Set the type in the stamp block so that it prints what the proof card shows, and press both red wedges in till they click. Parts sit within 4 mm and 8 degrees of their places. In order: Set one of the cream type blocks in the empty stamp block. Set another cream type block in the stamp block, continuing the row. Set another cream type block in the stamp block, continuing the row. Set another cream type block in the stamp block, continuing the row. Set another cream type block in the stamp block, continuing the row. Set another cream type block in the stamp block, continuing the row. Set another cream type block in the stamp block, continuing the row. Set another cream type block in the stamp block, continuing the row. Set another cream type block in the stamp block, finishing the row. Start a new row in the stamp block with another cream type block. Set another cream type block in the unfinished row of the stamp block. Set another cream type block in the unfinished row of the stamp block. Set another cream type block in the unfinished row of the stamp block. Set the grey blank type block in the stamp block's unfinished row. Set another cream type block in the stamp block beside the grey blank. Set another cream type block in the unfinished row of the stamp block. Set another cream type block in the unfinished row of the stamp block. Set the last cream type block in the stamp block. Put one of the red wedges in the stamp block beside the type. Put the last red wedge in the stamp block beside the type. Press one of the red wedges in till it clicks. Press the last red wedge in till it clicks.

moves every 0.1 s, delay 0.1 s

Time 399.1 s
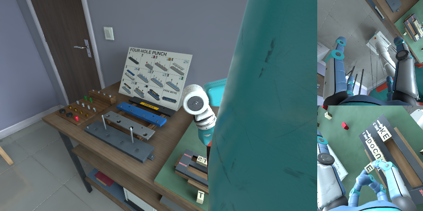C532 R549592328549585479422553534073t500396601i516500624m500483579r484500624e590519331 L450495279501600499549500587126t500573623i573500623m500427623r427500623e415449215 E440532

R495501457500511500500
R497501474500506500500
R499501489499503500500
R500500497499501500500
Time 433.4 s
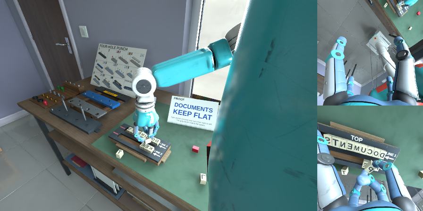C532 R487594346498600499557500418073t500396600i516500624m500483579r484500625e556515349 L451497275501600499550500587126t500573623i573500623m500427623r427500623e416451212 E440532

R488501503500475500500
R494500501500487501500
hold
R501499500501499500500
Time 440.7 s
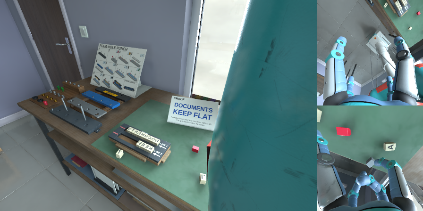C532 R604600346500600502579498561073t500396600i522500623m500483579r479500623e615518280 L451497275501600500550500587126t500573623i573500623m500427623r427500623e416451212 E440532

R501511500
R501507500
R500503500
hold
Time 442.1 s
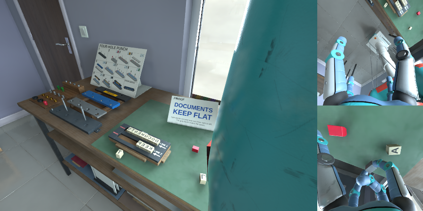C532 R604605346500600502578498562073t500396600i517500624m500483579r483500624e613520281 L451497275501600499550500587126t500573623i573500623m500427623r427500623e416451212 E440532

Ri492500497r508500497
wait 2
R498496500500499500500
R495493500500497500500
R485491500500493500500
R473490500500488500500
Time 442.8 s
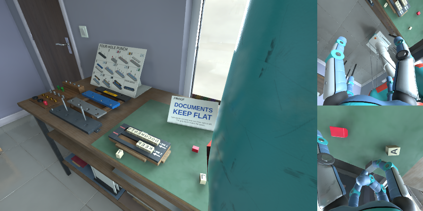C532 R603604346500600502577498564073t500396600i516500625m500483579r484500624e613520281 L451497275501600499550500587126t500573623i573500623m500427623r427500623e416451212 E440532

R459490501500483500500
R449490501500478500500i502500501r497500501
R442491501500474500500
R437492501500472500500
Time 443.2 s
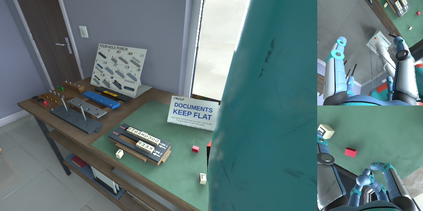C532 R587600347500600502560498580073t500396600i510500622m500483579r490500622e613520284 L451497275501600499550500587126t500573623i573500623m500427623r427500623e416451212 E440532

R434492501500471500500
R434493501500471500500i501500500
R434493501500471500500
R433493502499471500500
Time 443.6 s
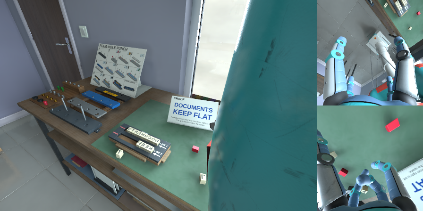C532 R558598348500600502521498598073t500396600i513500623m500483579r487500623e607525297 L451497275501600500550500587126t500573623i573500623m500427623r427500623e416451212 E440532

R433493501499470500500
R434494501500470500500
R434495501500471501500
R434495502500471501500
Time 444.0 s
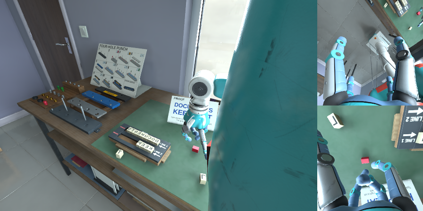C532 R529596348500600501477498597073t500396600i513500623m500483579r487500623e592531314 L451497275501600500550500587126t500573623i573500623m500427623r427500623e416451212 E440532

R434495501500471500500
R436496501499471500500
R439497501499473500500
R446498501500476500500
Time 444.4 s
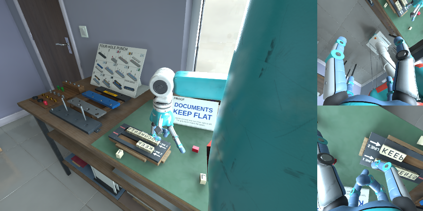C532 R500594348499600500438499578073t500396600i513500623m500483579r487500623e570534327 L451497275501600500550500587126t500573623i573500623m500427623r427500623e416451212 E440532

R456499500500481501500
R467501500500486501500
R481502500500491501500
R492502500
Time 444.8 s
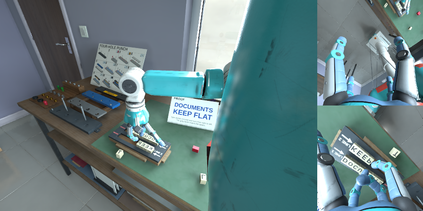C532 R480595348498600500417499556073t500396600i513500623m500483579r487500623e552534332 L451497275501600500550500587126t500573623i573500623m500427623r427500623e416451212 E440532

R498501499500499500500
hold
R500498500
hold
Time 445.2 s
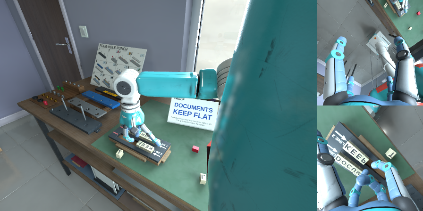C532 R478595348498600500415499553073t500396600i513500623m500483579r487500623e549534333 L451497275501600499550500587126t500573623i573500623m500427623r427500623e416451212 E440532

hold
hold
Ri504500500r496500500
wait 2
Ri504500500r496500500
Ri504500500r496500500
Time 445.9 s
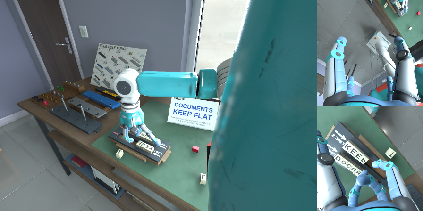C532 R478595348498600500415499553073t500396600i516500623m500483579r483500623e549534333 L451497275501600499550500587126t500573623i573500623m500427623r427500623e416451212 E440532

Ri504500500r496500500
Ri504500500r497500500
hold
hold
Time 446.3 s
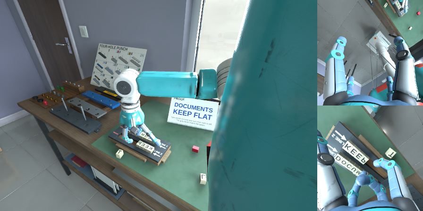C532 R478595348498600500415499553073t500396600i520500623m500483579r480500623e549534333 L451497275501600499550500587126t500573623i573500623m500427623r427500623e416451212 E440532

R503499499
R506499499500502500500
R516500499500508500500
R527500499500514500500
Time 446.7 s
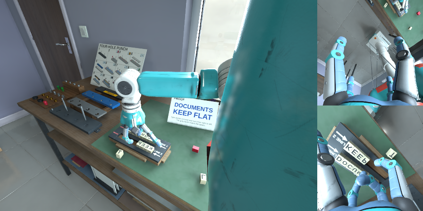C532 R479595348498600500416499554073t500396600i522500623m500483579r479500623e550534332 L451497275501600499550500587126t500573623i573500623m500427623r427500623e416451212 E440532

R540500499500520500500
R550500500500525500500
R558500499500529500500
R563500499500532500500
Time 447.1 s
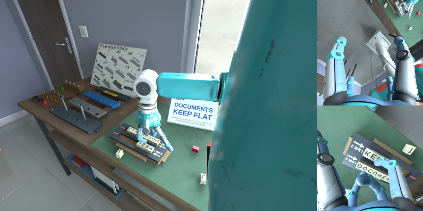C532 R495596348499600500434499575073t500396600i522500623m500483579r479500623e565535328 L451497275501600499550500587126t500573623i573500623m500427623r427500623e416451212 E440532

R565500499501533500500
R565501499501533500500
R565501499500533500500
R566501499500533500500
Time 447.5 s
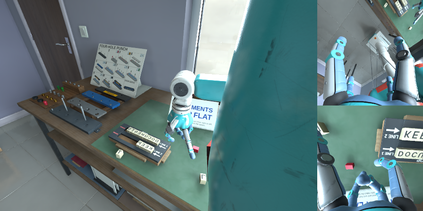C532 R522597349499600501477498597073t500396600i522500623m500483579r479500623e587533316 L451497275501600499550500587126t500573623i573500623m500427623r427500623e416451212 E440532

R565501499500533500500
R565500499500534500500
R566500499500534500500
R566501499500533500500
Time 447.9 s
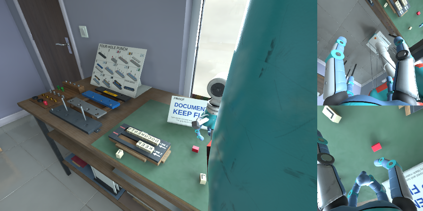C532 R551597349499600502527499596073t500396600i522500623m500483579r479500623e603528300 L451497275501600499550500587126t500573623i573500623m500427623r427500623e416451212 E440532

R565501499500533500500
R563501499500532500500
R560501499500530499500
R554501500500527499500
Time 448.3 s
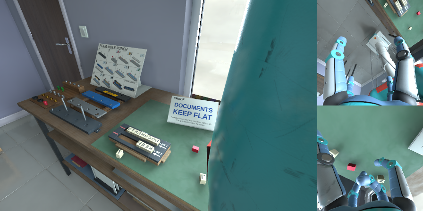C532 R579598348500600502570499572073t500396600i522500623m500483579r479500623e611523286 L451497275501600499550500587126t500573623i573500623m500427623r427500623e416451212 E440532

R543500500500522500500
R533500500500517500500
R520500500500510499500
R509500499500504499500
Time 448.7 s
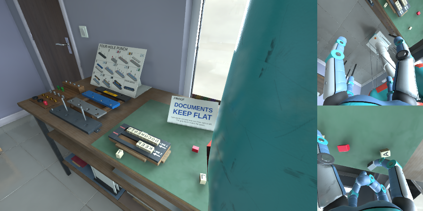C532 R599598348500600501590499544073t500396600i522500623m500483579r479500623e612521280 L451497275501600499550500587126t500573623i573500623m500427623r427500623e416451212 E440532

hold
R501499500
hold
hold
R500503500
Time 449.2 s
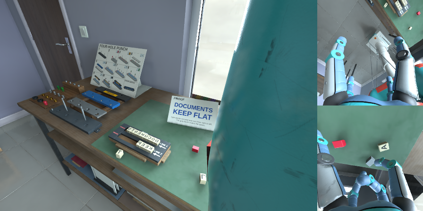C532 R602598348501600501591498541073t500396600i522500623m500483579r479500623e612521280 L451497275501600499550500587126t500573623i573500623m500427623r427500623e416451212 E440532

R500508500
R500513500500499501500
R500514500
R500512499
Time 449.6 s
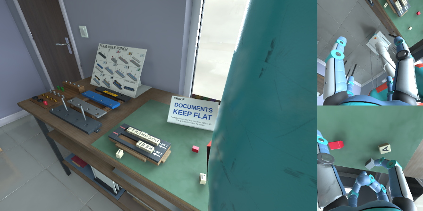C532 R602603348500600501591499542073t500396600i522500623m500483579r479500623e611523281 L451497275501600500550500587126t500573623i573500623m500427623r427500623e416451212 E440532

R500508500
hold
hold
hold
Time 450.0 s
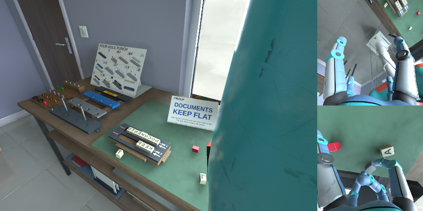C532 R602606348500600501591499542073t500396600i522500623m500483579r479500623e610524281 L451497275501600499550500587126t500573623i573500623m500427623r427500623e416451212 E440532

Ri497500501r503500501
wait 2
Ri497500500r503500500
Ri497500500r504500500
Ri497500500
Ri496500500r504500499
Rr505500498
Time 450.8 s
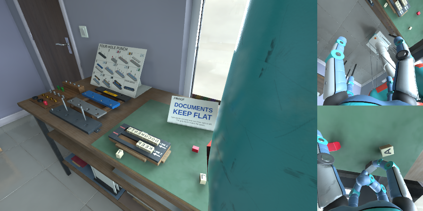C532 R602606348500600501591499542073t500396600i518500624m500483579r483500624e610524281 L451497275501600499550500587126t500573623i573500623m500427623r427500623e416451212 E440532

Ri496500499r506500498
Ri494500498r506500497
hold
Rr506500498
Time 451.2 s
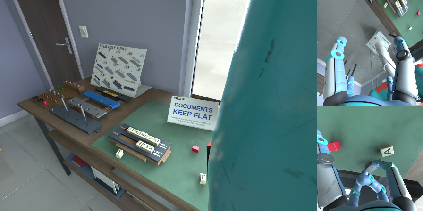C532 R602606348500600501591499542073t500396600i517500625m500483579r484500624e610524281 L451497275501600499550500587126t500573623i573500623m500427623r427500623e416451212 E440532

Rr506500498
R498496499500499500500
R494493499500497500500
R485490500500492500500
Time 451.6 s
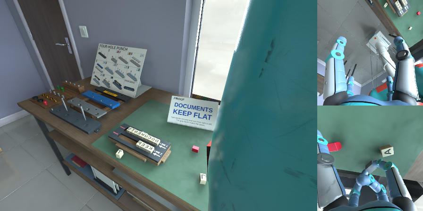C532 R601605348500600501590499543073t500396600i517500625m500483579r484500624e610524281 L451497275501600499550500587126t500573623i573500623m500427623r427500623e416451212 E440532

R474489501500487500500
R461489501500480500500
R450490500500475500500
R442490500500471500500
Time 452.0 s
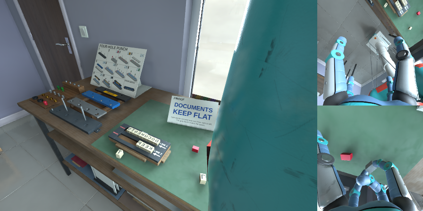C532 R588601348500600502578499563073t500396600i517500625m500483579r484500624e610524283 L451497275501600499550500587126t500573623i573500623m500427623r427500623e416451212 E440532

R438491500500469500500
R436492500500467500500
R435493500500467500500
R435493501500467500500
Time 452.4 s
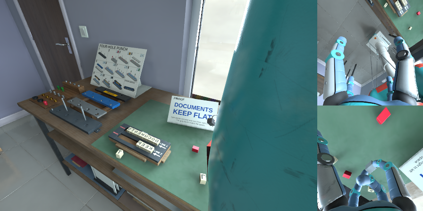C532 R560598348500600502541498591073t500396600i517500625m500483579r484500624e607526293 L451497275501600500550500587126t500573623i573500623m500427623r427500623e416451212 E440532

R434493501500467501500
R435494500499467501500
R435494500499467500500
R435494501500467500500
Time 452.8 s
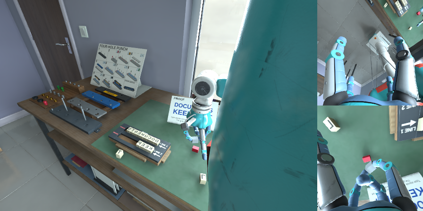C532 R531596349499600501493499600073t500396600i517500625m500483579r484500624e595531309 L451497275501600500550500587126t500573623i573500623m500427623r427500623e416451212 E440532

R435495501500467500500
R436496500500467500500
R437496500500468501500
R441497500499470501500
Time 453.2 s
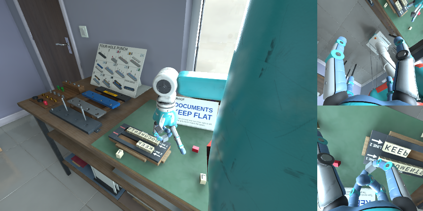C532 R503594349499600501446499584073t500396600i517500625m500483579r484500624e575534324 L451497275501600500550500587126t500573623i573500623m500427623r427500623e416451212 E440532

R447498500499473500500
R458500500500478500500
R468501500500484501500
R481502500500490501500
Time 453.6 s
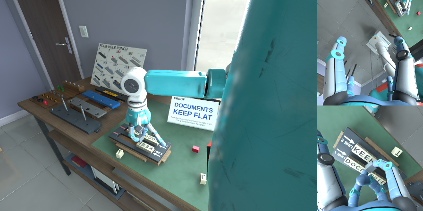C532 R482594348499600500419499558073t500396600i517500625m500483579r484500624e555534332 L451497275501600499550500587126t500573623i573500623m500427623r427500623e416451212 E440532

R492502500
R498501500500499500500
hold
hold
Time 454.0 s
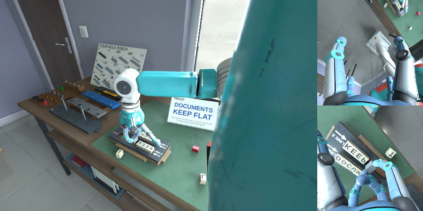C532 R478595349498600500415499553073t500396600i517500625m500483579r484500624e549534333 L451497275501600499550500587126t500573623i573500623m500427623r427500623e416451212 E440532

hold
R501502499500499500500
R502506499
R503507500
R503506501
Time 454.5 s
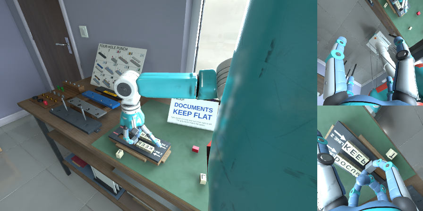C532 R478597348498600499415499552073t500396600i517500625m500483579r484500624e549534333 L451497275501600499550500587126t500573623i573500623m500427623r427500623e416451212 E440532

R503506502
R503506501
R503505500
R501504499
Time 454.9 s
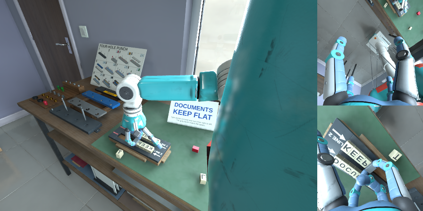C532 R479600349498600499415499552073t500396600i517500625m500483579r484500624e549534332 L451497275501600499550500587126t500573623i573500623m500427623r427500623e416451212 E440532

R501502499
R501500499
hold
hold
